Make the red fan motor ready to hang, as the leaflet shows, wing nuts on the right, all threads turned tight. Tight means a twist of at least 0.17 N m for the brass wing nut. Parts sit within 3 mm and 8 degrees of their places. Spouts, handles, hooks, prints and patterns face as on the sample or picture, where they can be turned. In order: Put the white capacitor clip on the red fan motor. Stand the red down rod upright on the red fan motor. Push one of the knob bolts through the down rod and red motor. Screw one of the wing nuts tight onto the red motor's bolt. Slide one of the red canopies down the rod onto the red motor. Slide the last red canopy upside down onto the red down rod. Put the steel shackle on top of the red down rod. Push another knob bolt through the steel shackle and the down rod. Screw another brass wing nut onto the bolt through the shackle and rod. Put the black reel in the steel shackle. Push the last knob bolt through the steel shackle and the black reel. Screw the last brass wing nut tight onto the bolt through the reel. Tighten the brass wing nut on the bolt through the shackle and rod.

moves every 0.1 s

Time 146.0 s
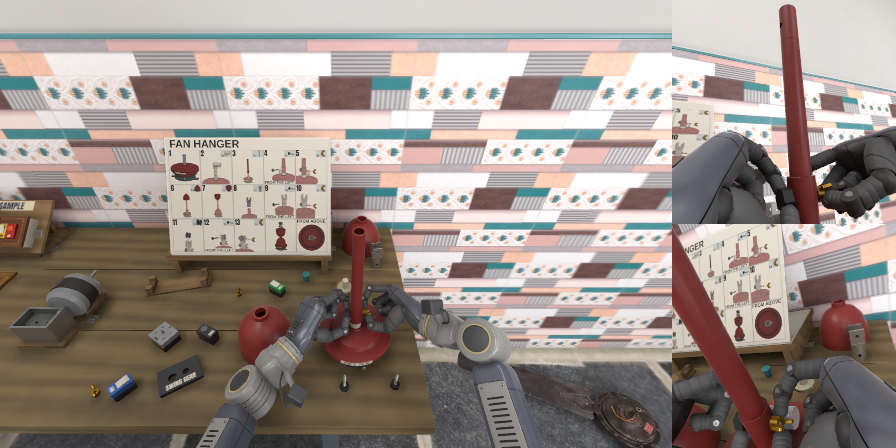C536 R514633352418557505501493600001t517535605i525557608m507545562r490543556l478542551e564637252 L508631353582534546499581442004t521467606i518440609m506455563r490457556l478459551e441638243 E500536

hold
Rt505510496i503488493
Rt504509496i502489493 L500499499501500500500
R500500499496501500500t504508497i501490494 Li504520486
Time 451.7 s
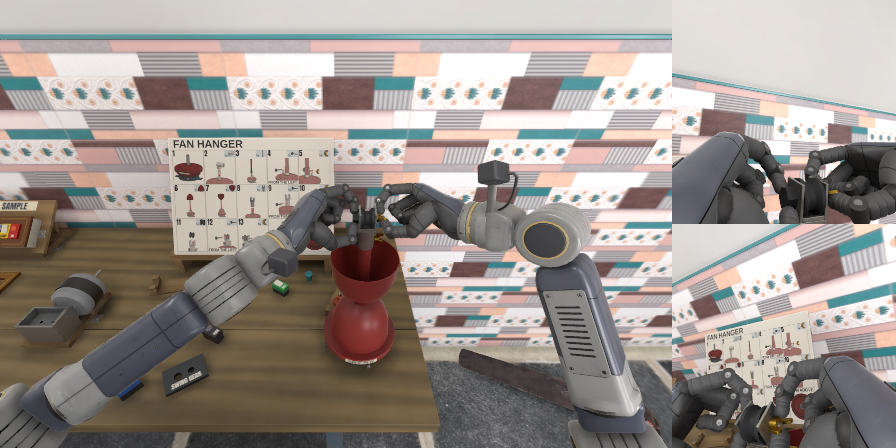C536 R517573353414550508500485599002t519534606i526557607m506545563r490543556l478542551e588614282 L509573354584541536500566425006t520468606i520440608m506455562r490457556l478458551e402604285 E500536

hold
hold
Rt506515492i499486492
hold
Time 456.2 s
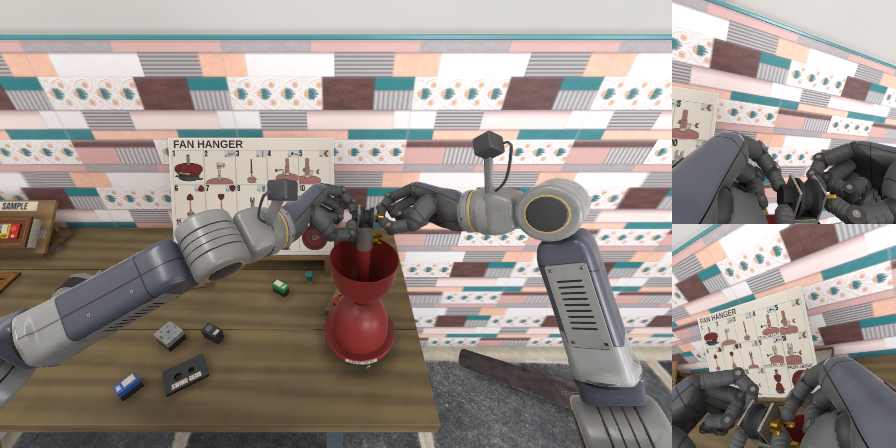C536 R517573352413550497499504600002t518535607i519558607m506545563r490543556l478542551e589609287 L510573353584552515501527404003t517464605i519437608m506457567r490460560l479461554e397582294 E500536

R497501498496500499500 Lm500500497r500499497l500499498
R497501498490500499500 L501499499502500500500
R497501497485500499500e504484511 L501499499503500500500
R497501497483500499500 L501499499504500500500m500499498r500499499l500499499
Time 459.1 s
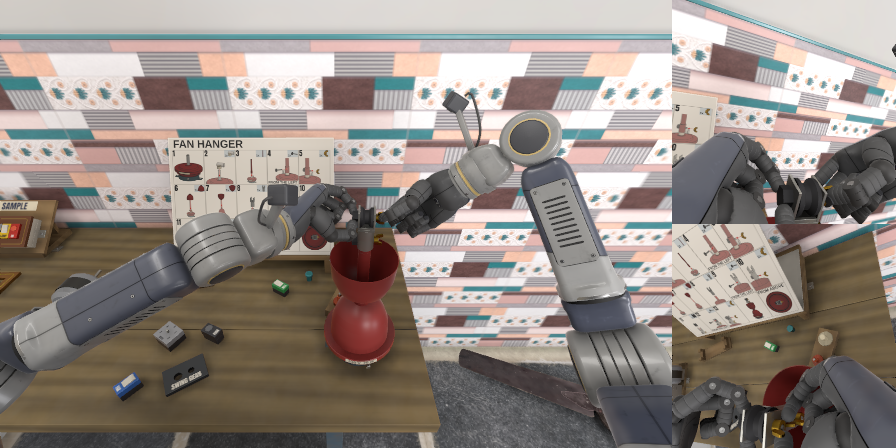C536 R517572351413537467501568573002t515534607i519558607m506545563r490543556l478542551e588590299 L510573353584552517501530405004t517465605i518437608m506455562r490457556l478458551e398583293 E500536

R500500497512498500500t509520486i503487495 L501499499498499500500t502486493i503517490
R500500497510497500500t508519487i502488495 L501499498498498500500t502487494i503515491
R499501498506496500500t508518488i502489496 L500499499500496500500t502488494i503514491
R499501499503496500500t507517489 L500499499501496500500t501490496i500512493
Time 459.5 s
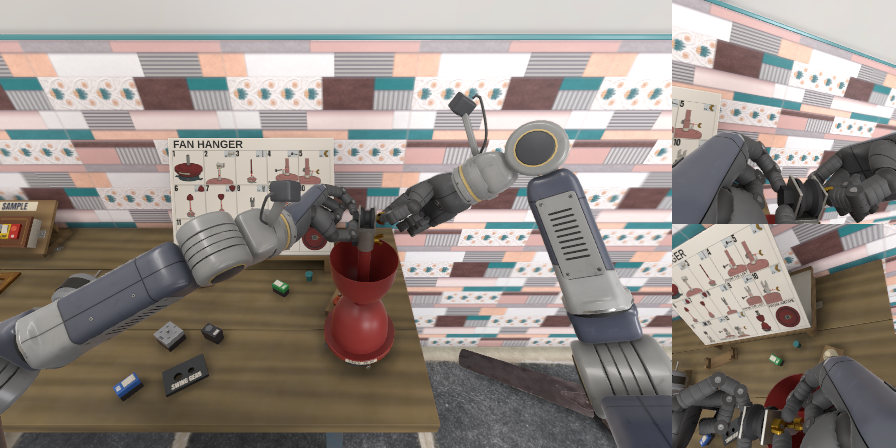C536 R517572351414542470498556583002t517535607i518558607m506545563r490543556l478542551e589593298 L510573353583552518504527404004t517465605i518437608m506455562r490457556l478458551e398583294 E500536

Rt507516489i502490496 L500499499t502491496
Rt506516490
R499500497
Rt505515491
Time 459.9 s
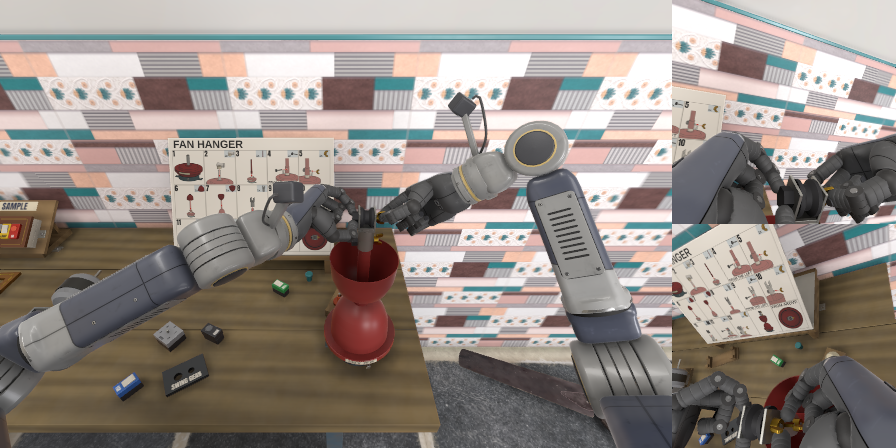C536 R517573352415542469497555583002t518535607i519558608m506545563r490543556l478542551e589593298 L510573353583552520506527404004t517465605i518437608m506455562r490457556l478458551e399584294 E500536

R499500498500497500500t505514491 L501500498501497500500i502510494
R499500499501494500500i501491496 L501500498501494500500
R499500499501495500500 L501499498
Rt505513492 L501499499500498500500
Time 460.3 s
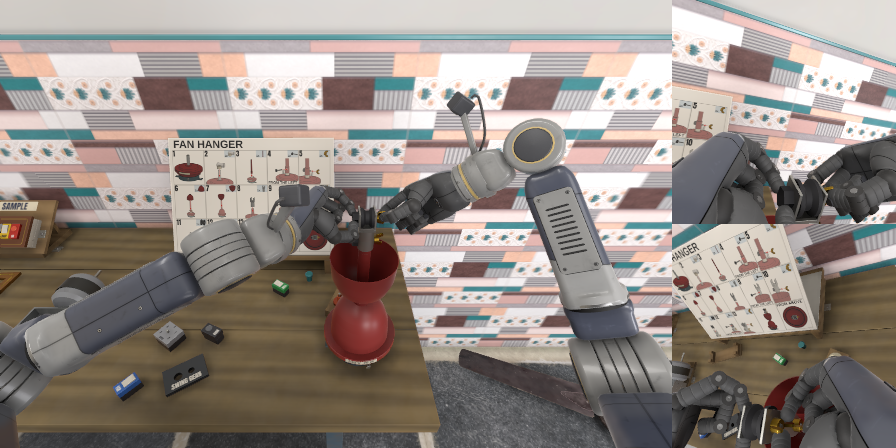C536 R517573352417543465492554584002t518535607i519558607m506545563r490543556l478542551e588593298 L510573353582552524510528404004t517465605i518437608m506455562r490457556l478458551e401585295 E500536

R499500497499499500500
Ri501491497 Lt501492497
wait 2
Rt504512493i501492497 Li502509495
Rt502506497i500496499 Lt501496499i501504498
Rt500499500i500499500 Lt500501500i500500501
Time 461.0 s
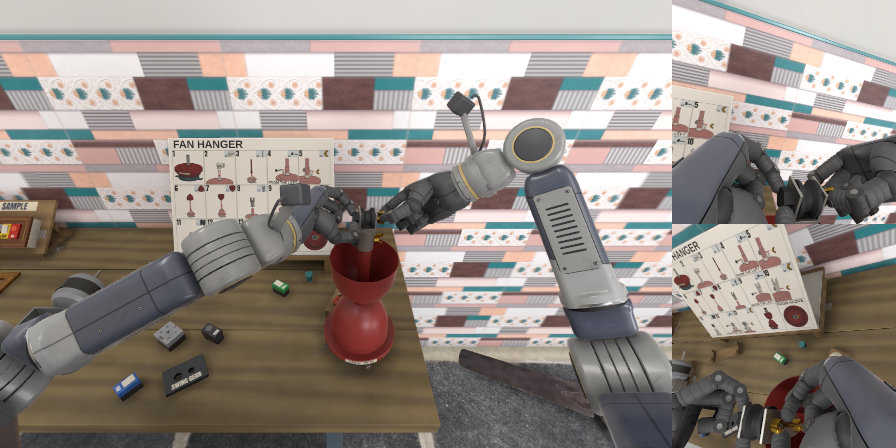C536 R517573352417542464492554584002t518534607i519558608m506545563r490543556l478542551e588593298 L510573353582552524511527404005t517466605i518438608m506455562r490457556l478458551e401585295 E500536

Rt500498500i500502500 Lt500502500i500498500
Rt501497500i500503500 Lt500503500i499497499
Rt501497500i500504501 L500500499t500504502i499496499
R499499499i500503500 Lt500508501i499495500m500501503r500501502l500501502
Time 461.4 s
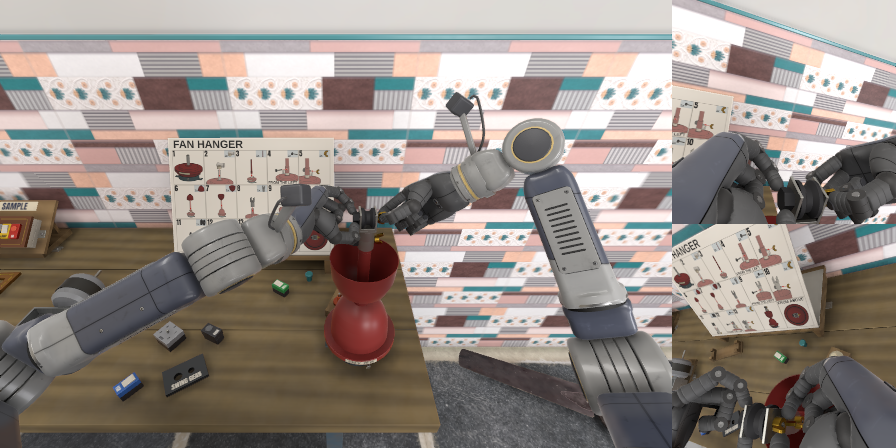C536 R517573351417542464491554583007t518531607i519561608m506545563r490543556l478542551e588593298 L510573353582552524511527404010t516470606i517434607m506455563r490457556l478458551e401586295 E500536

Rt500499500m500499502r500499501l500499501 Lm500502507r500503504l500501503
Ri499502500m500499503r500499502 Lt501506500m500502508r500502507l501502506
Ri499501500m500499505r500499504l501498502 Lt501502500m500501507r500500504l501501504
Rt499501500m500500506r500499503l501498503 Lm500500505r500500503
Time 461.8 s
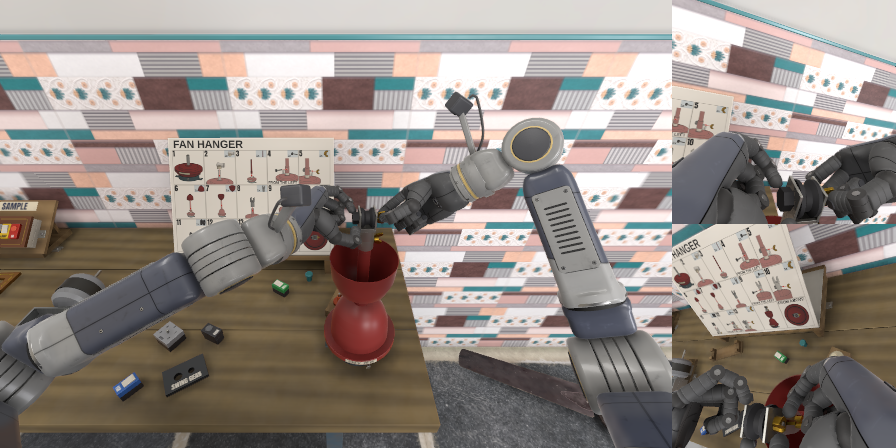C536 R517573351417542464491555583008t518530607i518562607m506544566r490542558l478541552e588592299 L510573353582552525511527404017t517476606i517431608m506457571r490459562l478460556e401586295 E500536

Rm500500506r501497504l501499505 Lr500500502l500500502
Rm500500506r500499505 Lm500499502
R503500499r500500505l500500503 L497499498r500500502
R506500499l500500502 L494499498r500500502l500500501
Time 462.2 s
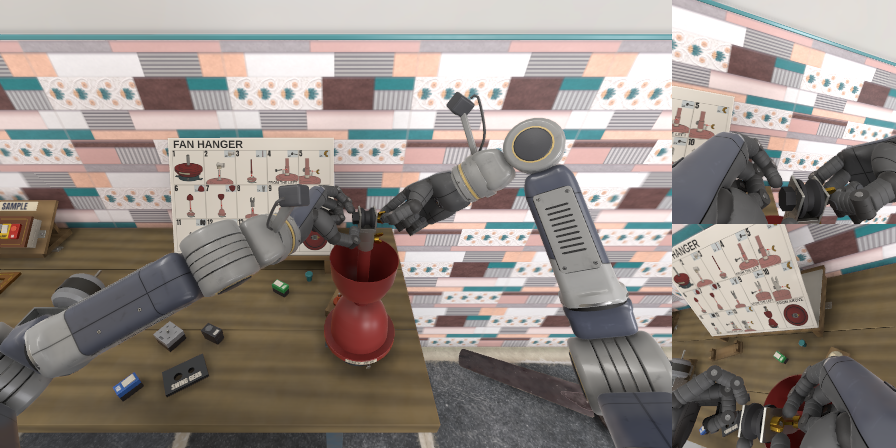C536 R518573351417542464491555583007t517531607i518563607m506544573r490540564l478539557e588593298 L509573352582552525511527404017t517476606i517431608m506456574r490459564l478460558e401586295 E500536

R511499500m500500501r500500502l500500502 L489499497e490498492
R516499501 L483500497l501500501e485498487
R521497502504500500500r500500501 L479497496496500499500e482492486
R523493502509500501500l501500501 L476493496490500498500l501501501e481483487
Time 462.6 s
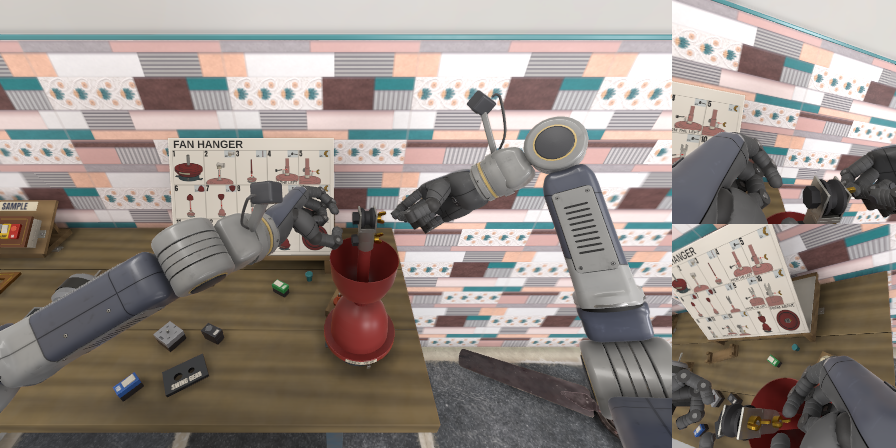C536 R526572353417544465491551586007t517531607i518563607m506544574r490540566l478539559e591592297 L501572351582553522512523403018t517476606i517431608m506456574r490459566l479460559e395584290 E500536

R523489502513500502500 L477489496485500498500e483475490
R522487502516500502500 L479487496482500498500e487473493
R518487501517500502500 L483486496482500498500e491475496
R513488500515500502500 L487488497484500498500
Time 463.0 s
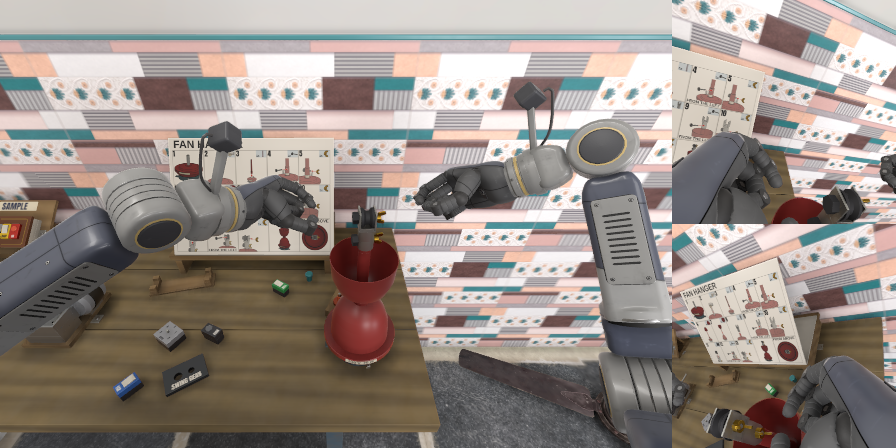C536 R534567354416548476490529595007t517531607i518563607m506544574r490540566l479539560e595595293 L492567350584554509512497401018t517476606i517431608m506456574r490459566l479461559e389573287 E500536

R507492500510500501500 L492492498489501498500
R502497500 L497496498495501499500
R500499499
hold
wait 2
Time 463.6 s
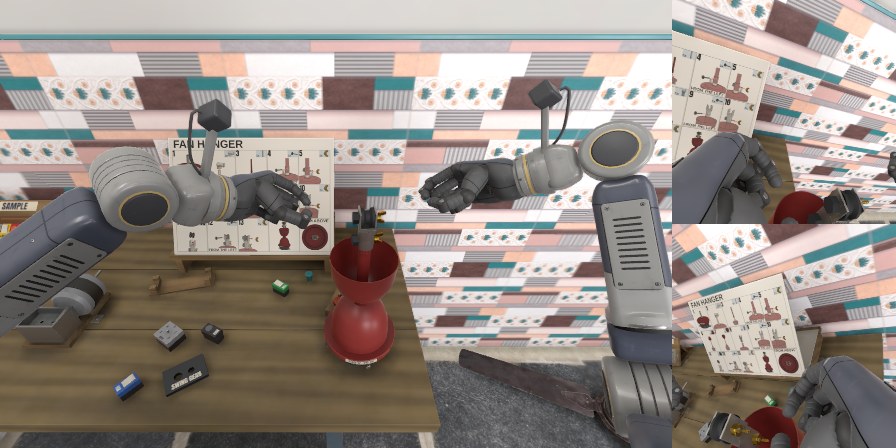C536 R536565354415549479490523597007t517531607i518563607m506544574r490540566l479539560e595596292 L491566349584554504511489401018t517476606i517431608m506456574r490459566l479461559e388571287 E500536

hold
L501499498
hold
hold
R499501499501500500500 L500501499501500500500t500499500i500501500
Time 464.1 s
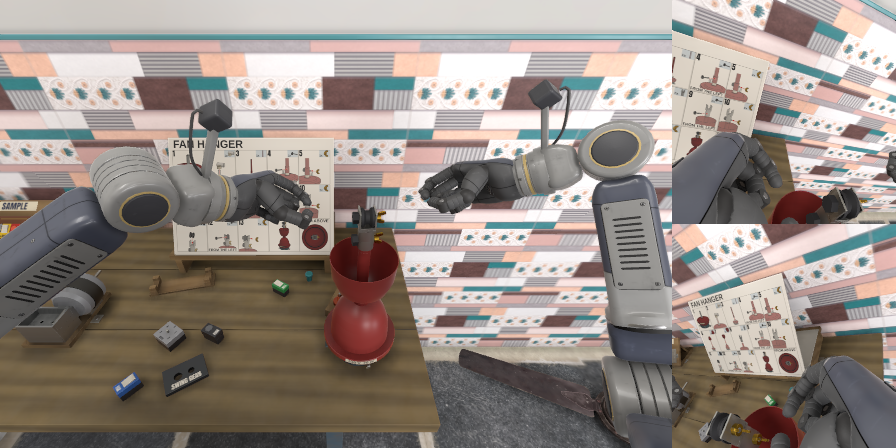C536 R536565354415549479490523597007t517531607i518563607m506544574r490540566l479539560e595596292 L491566349584554504511490401018t517476606i517431608m506456574r490459566l479461559e389571287 E500536

R497507499503500500500 L502507500505500499500
R493515498504500500500 L506516501511500499500t500496499i501504499m500500499r500500499l500500499
R489524498507500500500 L510525502518500498500t500498500i500501500m500500501r500501500l500500501
R486531497509500499500e493528484 L514531502522501497500t500496499i501504499m500500499r500500499l500500499
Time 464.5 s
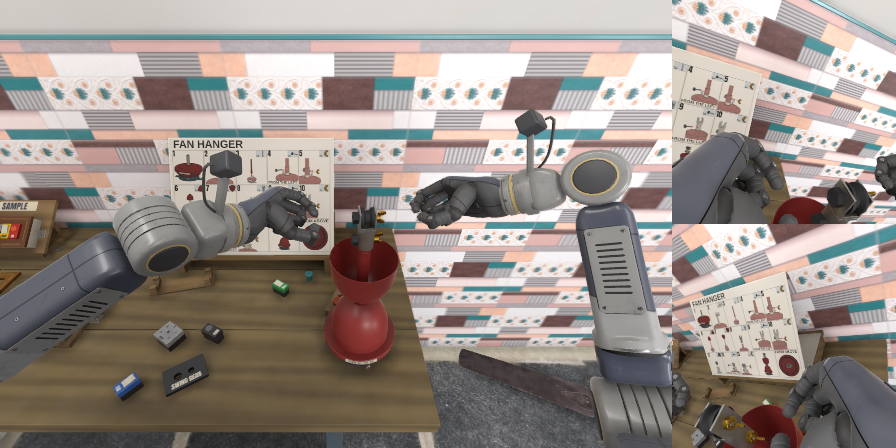C536 R532574354416551483490515598007t517531607i518563607m506544574r490540566l479539560e593602289 L495574351586549514511510401014t517473606i517433607m506456574r490460566l479461559e389580285 E500536

R483529497508500499500 L518529501519501497500t500499501i500501501m500500501r500500501l500500501
R480523496506500500500 L521523501513500498500t500499499i500503499m500500499r500499500l500500499
R478515496 L522515502507500499500t501495499i501506498m500500497r500500498l500499498
R479509497 L520509502t500499500i500502500m500500501r500501500l501500500e518513510
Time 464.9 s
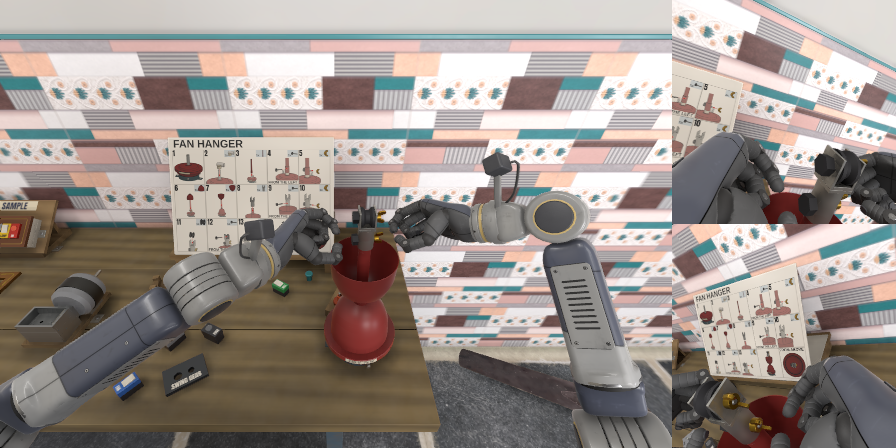C536 R523583353416552487490508599007t517531607i518563607m506544574r490540566l479539560e589612284 L504583352587544521511526404008t518470605i518438606m506456572r490459565l478461558e397599283 E500536

R482504497 L517503502t500500501i500498501r500500501l500500501e514504511
R485501497 L513501501m500500502r500500502e511503509
R490500497 L509500500l500500501
R493500498 L507499500t500501500
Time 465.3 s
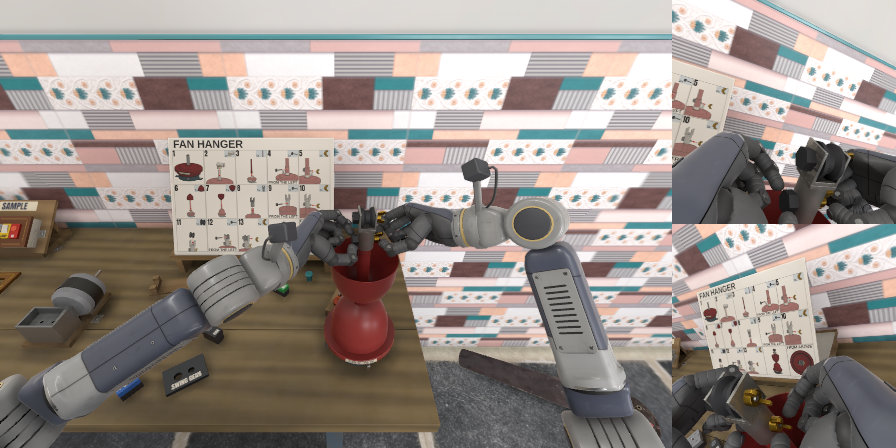C536 R517584353416552487490508599007t517531607i518563607m506544574r490540566l479539560e587613284 L510584353587544522511526404011t517471606i518434608m506456574r490460566l478461560e402601287 E500536

R496499499
L501500499
hold
hold
Rt500504500i500496501 Lt500496500i500504500
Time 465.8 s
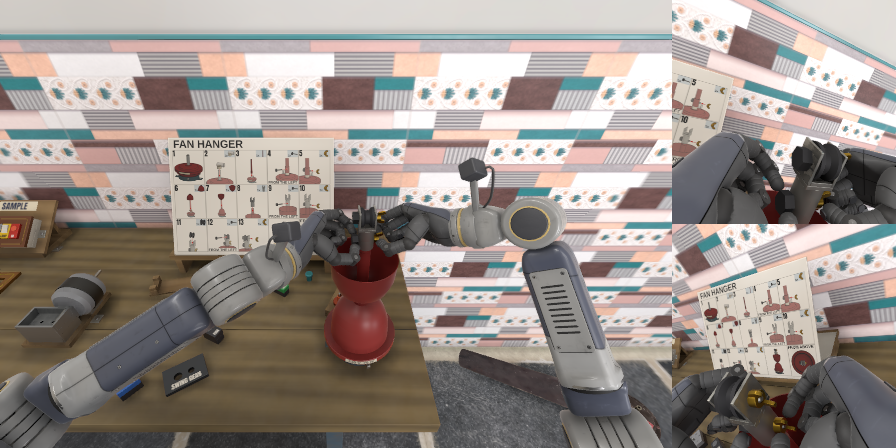C536 R517584353416552487490508599007t517531607i518563607m506544574r490540566l479539560e586613285 L510584353587544522511526404011t517471606i518434608m506456574r490460566l479461560e403601288 E500536

R499499499t500505500 Lt500495500i500505500
Ri500495500
Rt500501500i500499500 Li500505500
Rt501505496i502492495m500500499r500500499l500500499 Lt501499498i501504498r500500499l500500499
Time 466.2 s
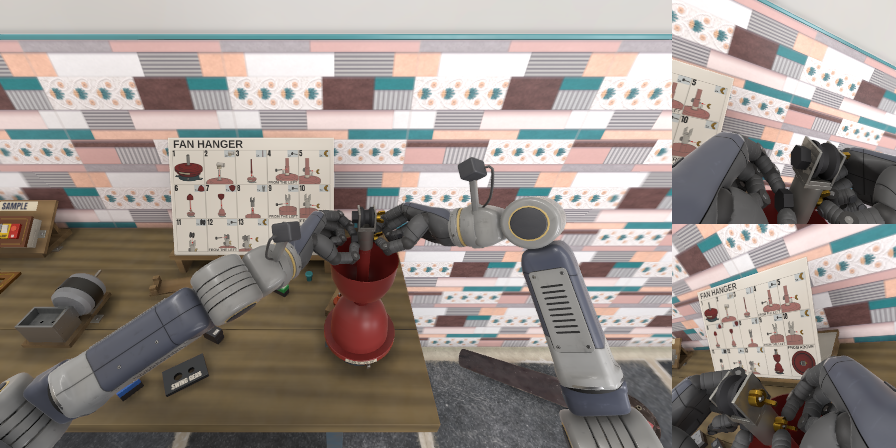C536 R516584353416552487490508599002t517535607i518559609m506544574r490540566l479539560e586613285 L510584353587544522511526404006t517468606i518438608m506457574r490460566l479461560e403601288 E500536

R499500498498500499500t502514491i503485490m500500497r500500497l500500497 L500499499501500500500t501490494i502512493m500500497r500500497l500500498
R499500498488502498500t503519487i504481486 L501499499505501501500t502481489i504518488l501500497
R499500498476504498500t502518489i503483489m500500497r500500497 L501500499510503501500t502479489i504518488m500500497r500500497
R499499498470505497500m500500497r500500497l501501498 L501500500513503501500t503478488i505521487m500500497r500500497l501499497
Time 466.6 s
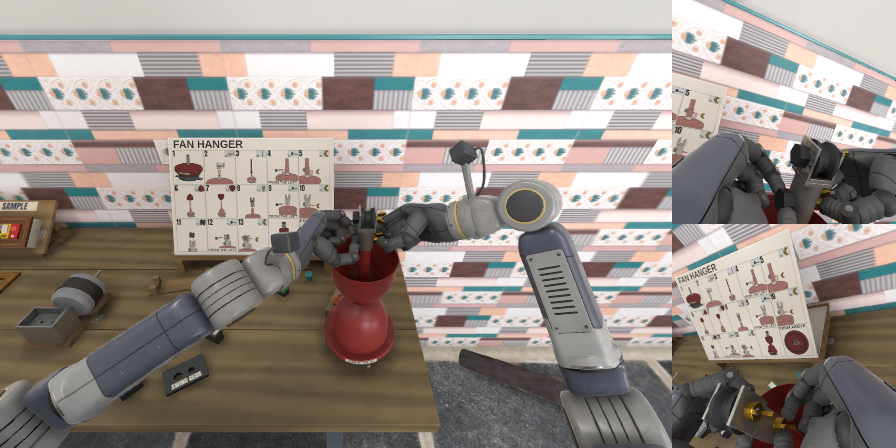C536 R516584352416550480493527596000t516535606i519558607m506544571r490540563l479539557e587608289 L510584353587543523509533406005t518467605i518439608m506456571r490460563l479461557e402603286 E500536

R499500498469504497500t504517490i503484491m500500497l501501498e501472522 L500500500514502501500t502478488m500500497r500500497
R499500498480502498500t505516490m500500497r500500497l501501498 L500500500509501501500m500500497r500500497l500500498
Rt505515490i503486492m500500497r500500497l500500498 Lm500500497r500500497l500500498
Rt506514491i503488494m500500497l500500498 L501499498501500500500
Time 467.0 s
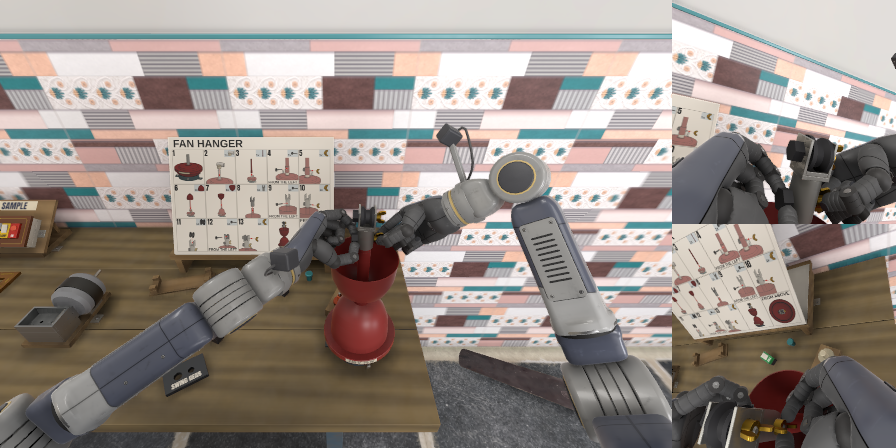C536 R516584352416545469498554584000t514535607i519557607m506544566r490540559l479540554e587600294 L510584353587541527506545411003t519466606i518440608m506456567r490460560l479460554e403606283 E500536

Rt505513492i502489495m500500497r500501497l500500498 Li505521486m500500497r500499497l500499498
Ri502490495m500500497l500501498 L500499499
Rt506512493m500501498
Ri502491496r500501499l500501499 Lm500499498r500499499l500499498
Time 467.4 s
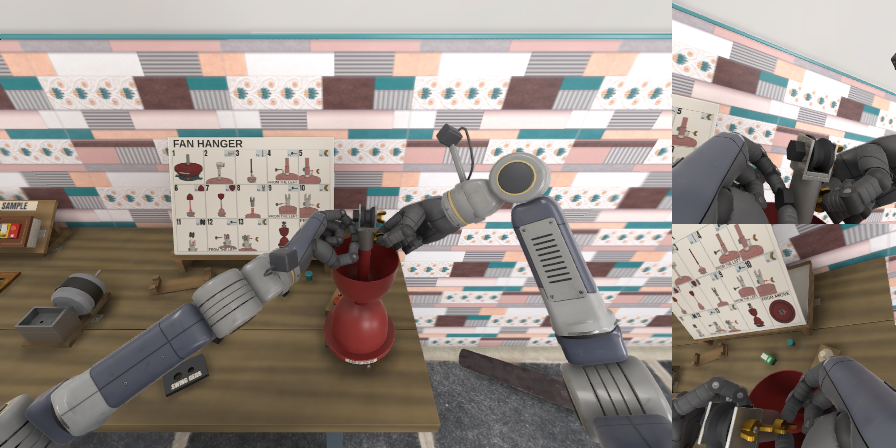C536 R516584352416545469498554584001t515535607i519557607m506544563r490541557l478541552e587600294 L510584353587541527506545411003t519466606i518440608m506456564r490459557l479459552e403606283 E500536

Rt506511493m500501499l500501499
Ri501492496r499501499
R499499498r499501499 Li505521485r499499499
hold
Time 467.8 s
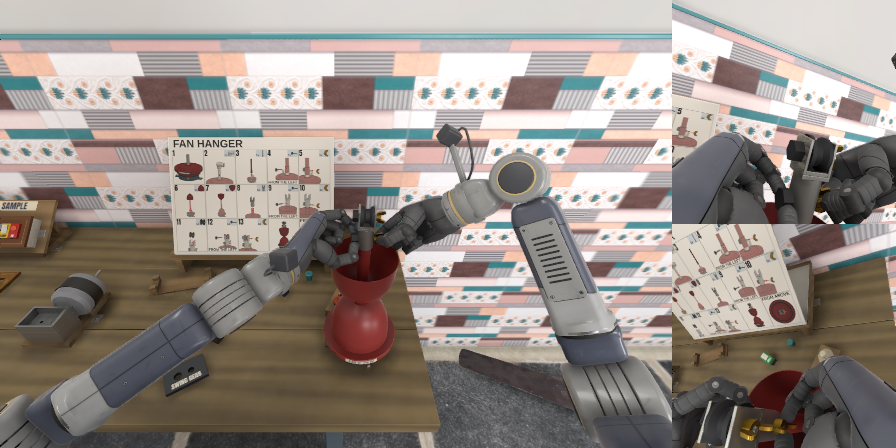C536 R516584352416545469498554584001t515535606i519557607m506545562r490542556l478542551e587600294 L510584353587541527506545411004t519466606i518440608m506455563r490458556l478459551e403606283 E500536

Rt506517489i503487493m500500501r500501500 L501499499499500500500
R498500498t507523484i504481488 L501499499496500500500t500479487i505522484r500499499
R498500498494501499500t507524484 L501499499495500500500
R498500498485501499500t507525483i505480487 L501499499497500500500
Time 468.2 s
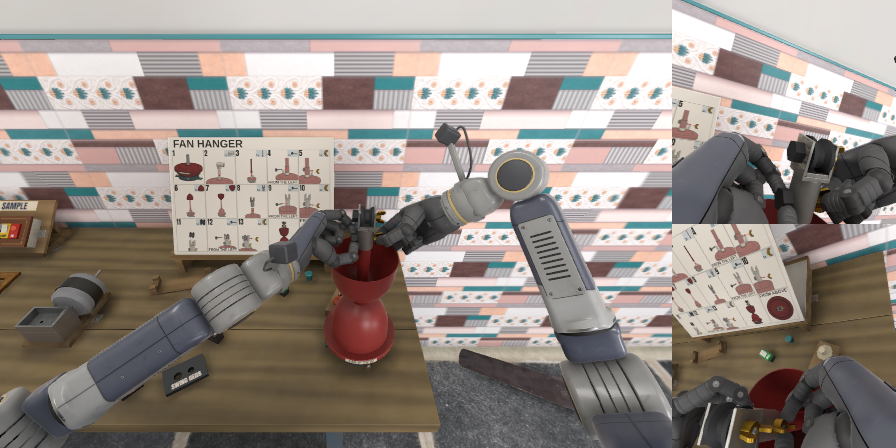C536 R516584352416544467499559581001t515535606i519557607m506545563r490543556l478542551e587600295 L510584353587542524506540409004t519466606i518440608m506455563r490457556l478459551e402604285 E500536

R498500499479501499500m500500499 L501499499498500500500
R498499499478502498500
R498499498483502498500
hold
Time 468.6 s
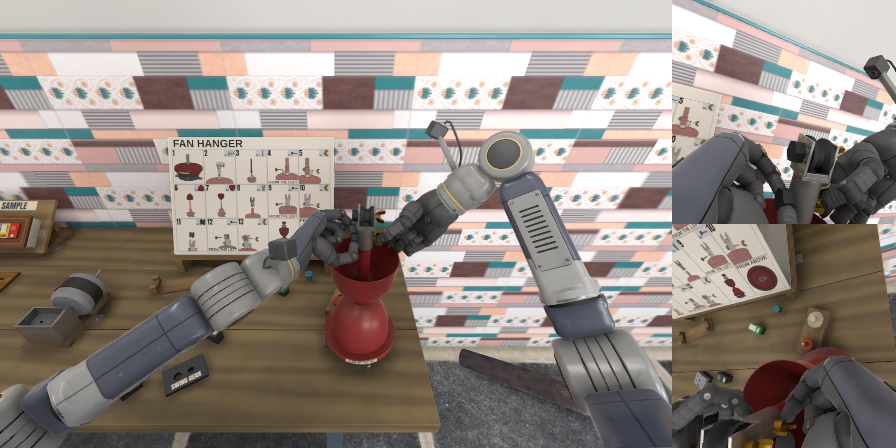C536 R516583351416535458501578563001t514535607i519557607m506545562r490543556l478542551e585594300 L510584353588542523506539408004t519466606i518440608m506455563r490457556l478459551e402604285 E500536

hold
Rt509525481
hold
Rt509524482i504481488 L501499499500499500500t501480488
R499500498504499500500t509521485i504484491 L500499499495499500500t500483491i504519487e499492505
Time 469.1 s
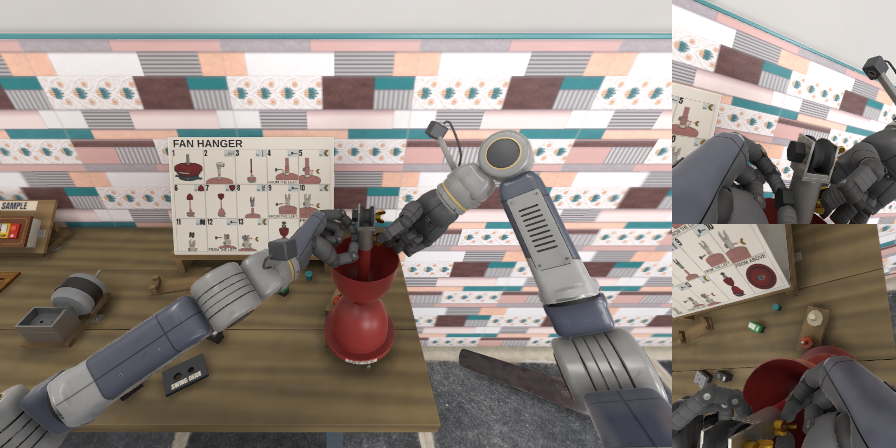C536 R516583351416535458501578563001t514535607i519557607m506545562r490543556l478542551e585594300 L510584353588542524506539408004t519466606i518440608m506455563r490457556l478459551e402604285 E500536

R500499498509498500500t509518487i503486493 L500499498490499500500t500486493i504517489
R501499498508499500500t508517489i502488494 L500498498491499499500t499487493i503515490
R501499499505499500500t507516490i502489495 L500499498494499500500t500488494i503514491
Rt507515490 L500499499497499500500t501489495i503513492
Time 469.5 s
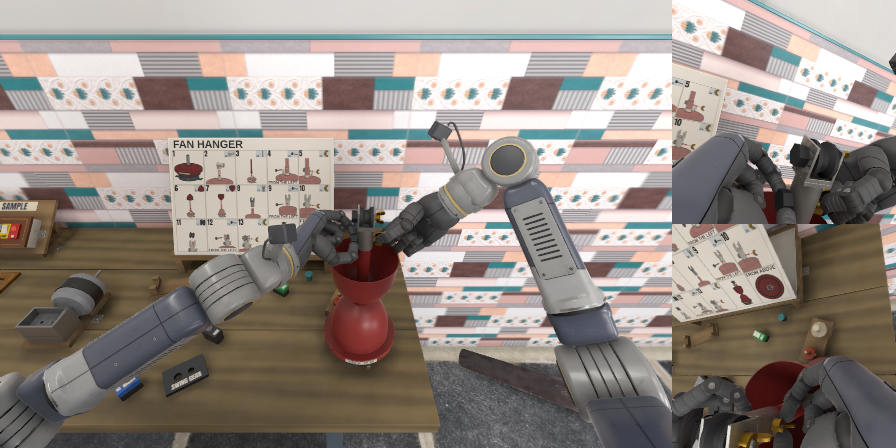C536 R517584351417539460499570571001t516535607i520557608m506545562r490543556l478542551e586596298 L510584353588544519508527404004t517467606i519440608m506455563r490457556l478459551e401600287 E500536

Rt506514491 Lt500489495
Ri502490495 Lt500490495i502512493
Ri502491496
Rt507513492
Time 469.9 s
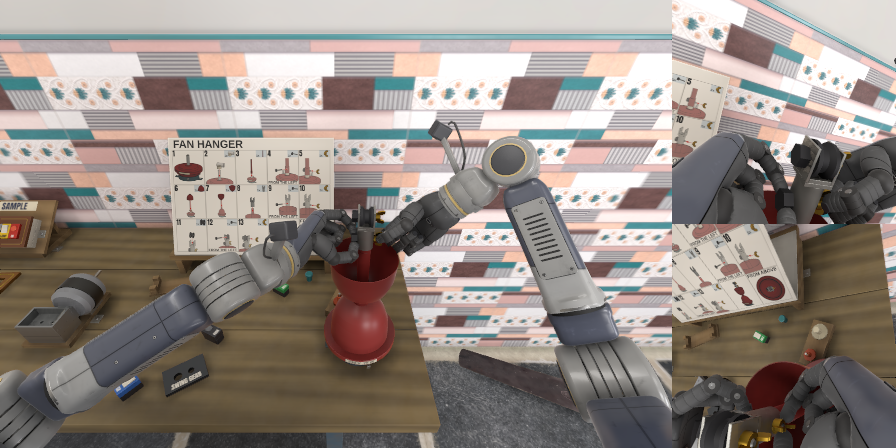C536 R517584351417540460499570572001t516535607i519557608m506545562r490543556l478542551e586596298 L510584353588544519508526404004t517467606i520440608m506455563r490457556l478459551e401600287 E500536

hold
Rt503507496i500495498 Lt500495498i500507497
R500499498499499500500t500501500i500499500 L500499497500499500500t500499500i500501500
Rt500499500i500501500 Lt500501500i500499500
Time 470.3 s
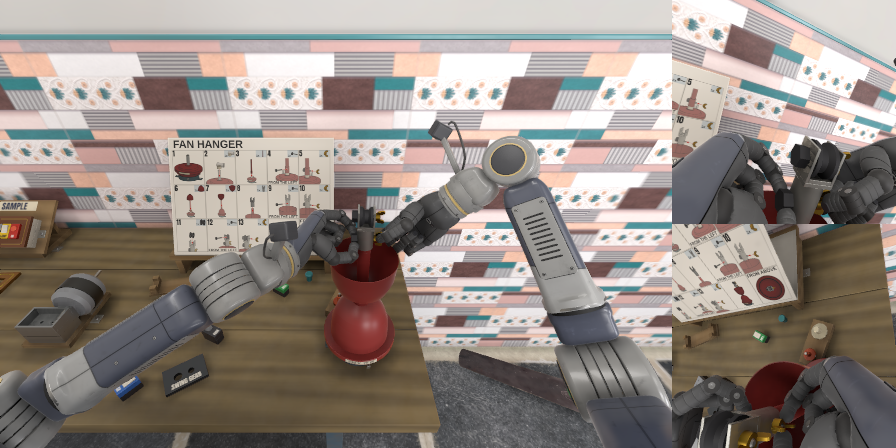C536 R517584351417539460499570571001t516535607i519557609m506545562r490543556l478542551e586596298 L510584353588544520509526404005t517467607i519440608m506455563r490457556l478459551e402600287 E500536

R500499499500499500500t500497500i500503500 L499499498t500503501i500497500
R501499499t501496500i500504500 L498500498t500504500i500497499
R505500499i500504500 L495500498t500506499i500494499m500501502r500501502l500501501
R511500500i499503500m500499503r500499502l500499501 L489500498t500504499i499495499m500501506r500502504l500501503e490494495
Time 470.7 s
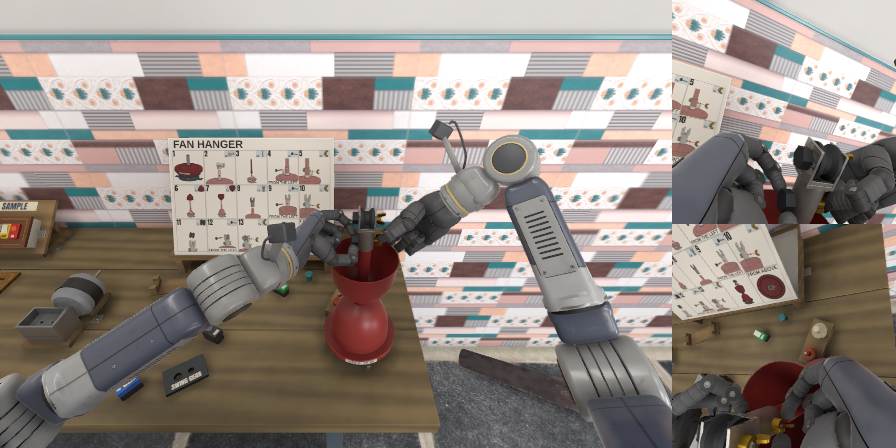C536 R517583351418539459498570571006t517531607i519560609m506545562r490543556l478542551e586596298 L510584352588544520509526404010t517471607i519436608m506455563r490457556l478459551e401601287 E500536

R517500501t500500499i499502499m500499507r500498504l501498505 L482499497i498497500m500502507l501502506e484493489
R521496501504500501500t501501499m500498507r500499503l500499503 L478496497497500500500m500501507r500501506e481486489
R525490501512500501500m500499507r500499506l501498506 L475491497492500500500m500500505r500501505l500501503e477472492
R525486501519500502500m500500505 L475486496487500499500m500499504r500500504l500500502e476460495
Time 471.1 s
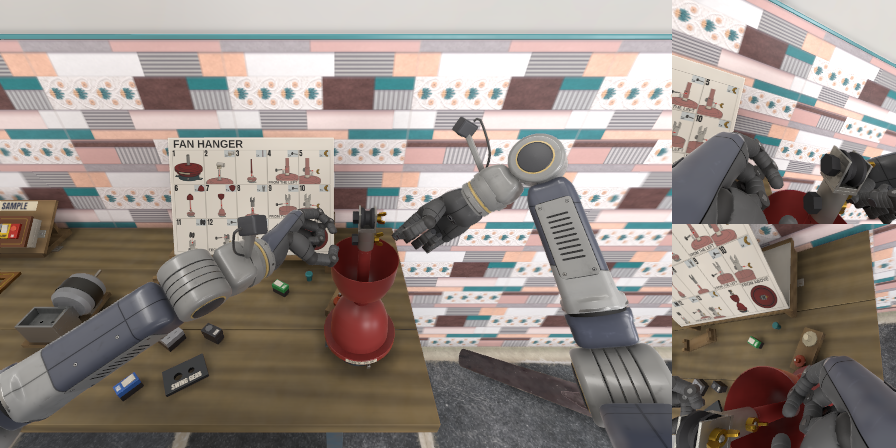C536 R527582352417542462498564577007t517531606i518563608m506543570r490541560l478540555e590596296 L500582352588545518509520403014t517474606i517432608m506457572r490459562l479461556e393594282 E500536

R523483501524500503500m500501504r500499505 L477482497483500498500r500500502l500500502
R519482501525500503500r500500502l500500502 L481481497481500498500r500500502
R513483500523500502500r500500502e508510487 L487482497483500498500r500500502l501500502
R508488500517500501500l500500501 L492487498488500499500
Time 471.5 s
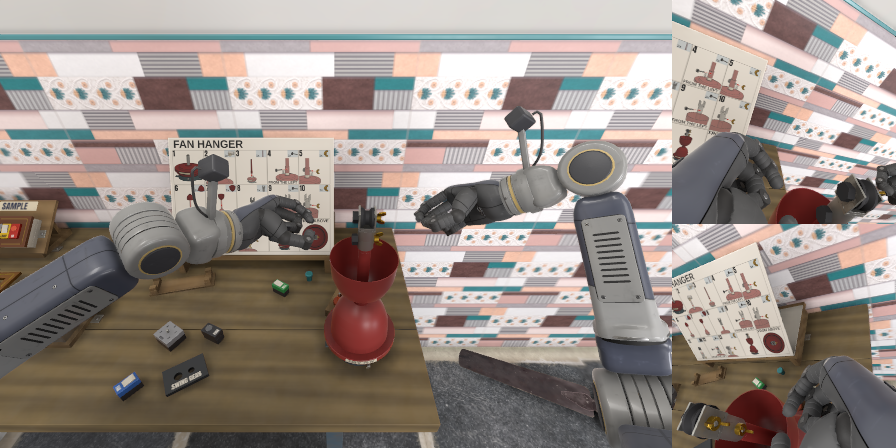C536 R535575354416550479496533594007t518531606i518563608m506544574r490541565l479539559e594600290 L492574350589545506510494401015t517474606i517432608m506456574r490460565l478461558e386577281 E500536

R503494499508500501500 Lr500500501
R500498499
hold
hold
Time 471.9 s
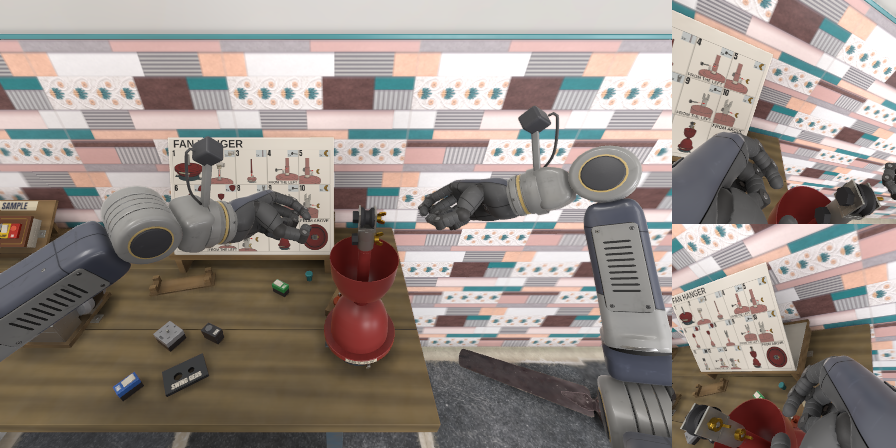C536 R536573354415550483496526597007t518531606i518563608m506544574r490541566l479539559e595601288 L491573350589545504510489401015t517474606i517432608m506456574r490460566l479461559e385575282 E500536

R504500494501500500500t499492500i498507500 L494499495500501500500t499507501i499493500
R509500489502499499500t497484502i497516501 L487499491500502501500t498513506i498484507
R517500481504497498500t497483509i497518508 L475500486501504503500t497516509i498486507
R524501473506496497500t497486508i498513508 L464501482503506504500t498511508i498490507e485508468
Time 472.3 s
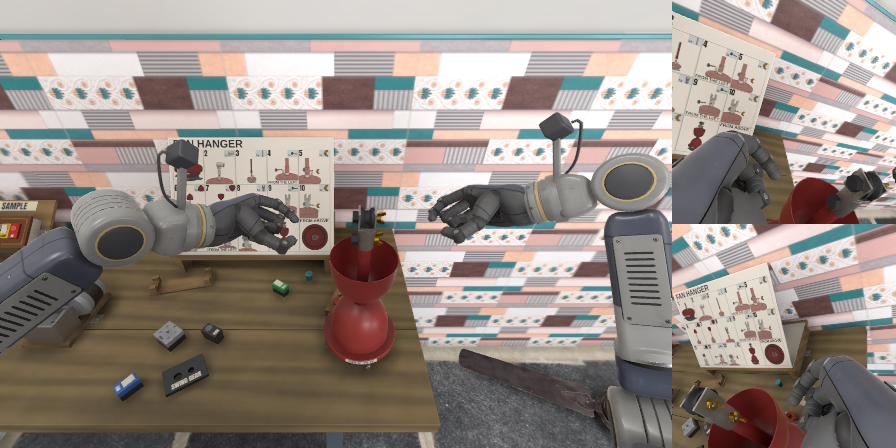C536 R542574348417553483493521597031t515516611i515580613m506544574r490541566l479539559e596603285 L482573346588548501506491401035t515487613i515418614m506456574r490460566l479461559e382577276 E500536

R530501466508495497500i499507506 L455501477503507505500i500497503
R534501462509494497500t500495502i500503502 L450501473503508505500i500499501
R536502461509494496500e516507469 L448501472503509506500
R536502461508494496500e524500462 L448501473503510506500t501500500
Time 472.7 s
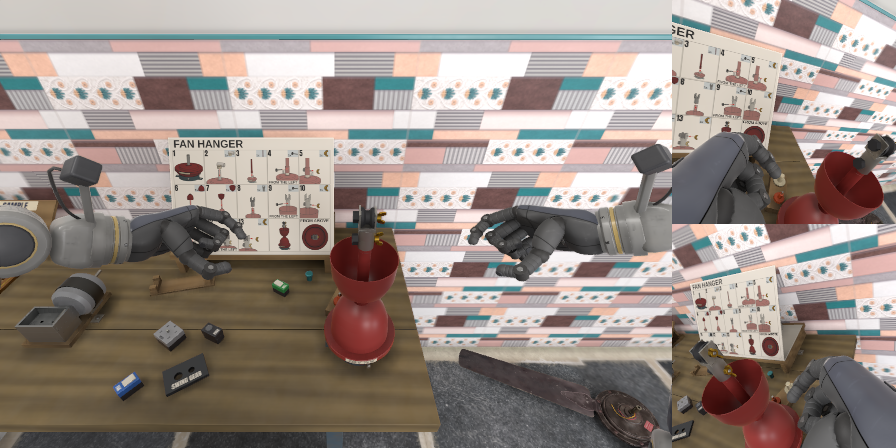C536 R555575334421559484488510599039t514509615i515584616m506544574r490541566l479539559e602608274 L463574336584554494496495400040t514491616i515416616m506456574r490460566l479461559e377584257 E500536

R533502465507494497500e524497461 L448502473503510506500
R528502470507495497500e519496465 L448502474503509506500
R519501479505496498500e514495473 L453501476502508505500
R511500487502498499500e511494481 L460501480501507504500
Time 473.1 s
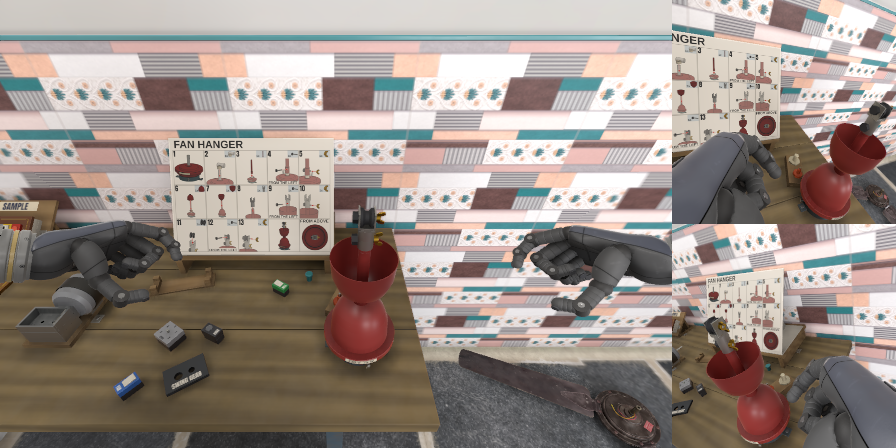C536 R568576321424564485481501598040t515509615i515584616m506544574r490541566l479539559e610607258 L438575324577562486482499402040t515491616i515416616m506456574r490460566l479461559e376589244 E500536

R506500494501499499500e506495490 L471502486501505504500
L482501491501503503500
L492500495
L498500498
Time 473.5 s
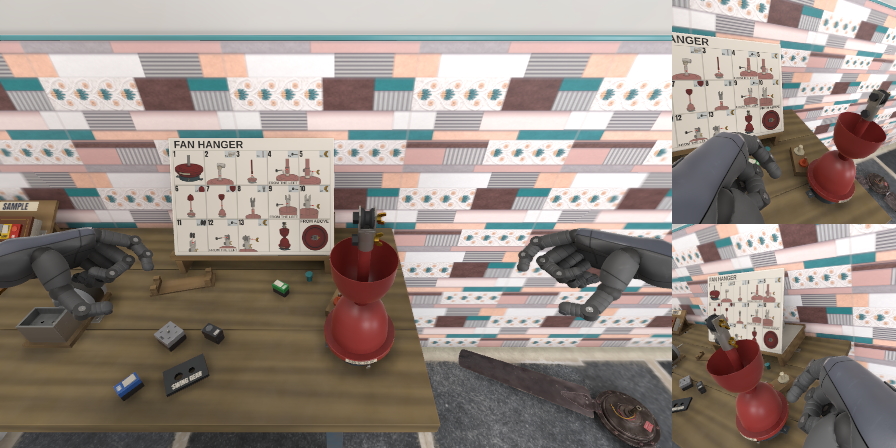C536 R569576320425564485480500598040t515509615i515584616m506544574r490541566l479539559e612606255 L432576321575564484479500402040t515491616i515416616m506456574r490460566l479461559e377590241 E500536

hold
hold
hold
hold
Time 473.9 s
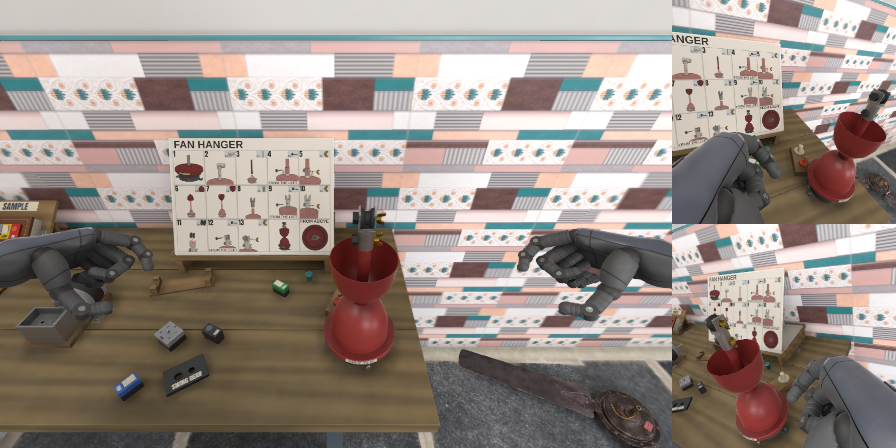C536 R569576320425564485480500598040t515509615i515584616m506544574r490541566l479539559e612606256 L432576321575564483479500402040t515491616i515416616m506456574r490460566l479461559e377589241 E500536

hold
hold
hold
hold
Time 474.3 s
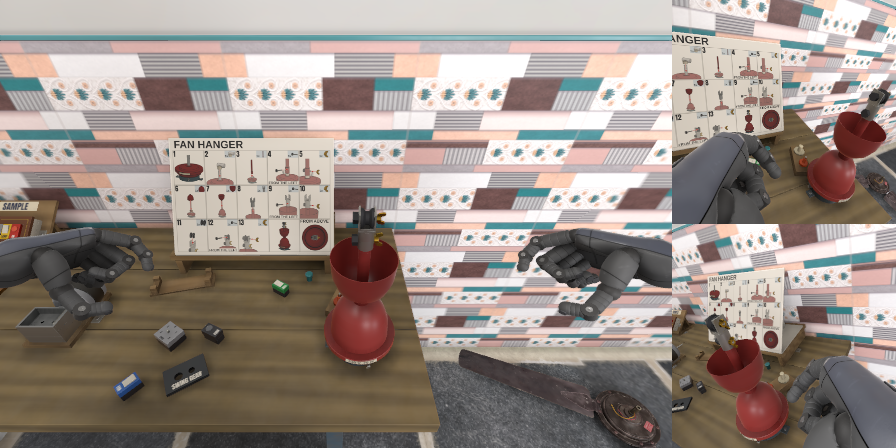C536 R569576320425564485480500598040t515509615i515584616m506544574r490541566l479539559e612606256 L432576321575564483479500402040t515491616i515416616m506456574r490460566l479461559e377589241 E500536

done
